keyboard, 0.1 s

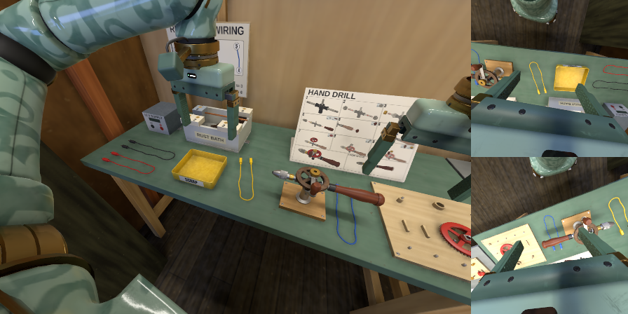R 295 207 183, 0 100 0, -88 0 47, 110. L -60 181 310, 0 100 0, -88 0 47, 110. Base. Head 28 41. Camera 481, 0 66 75, 100 0 0

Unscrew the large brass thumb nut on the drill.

B 11 -3 1.1
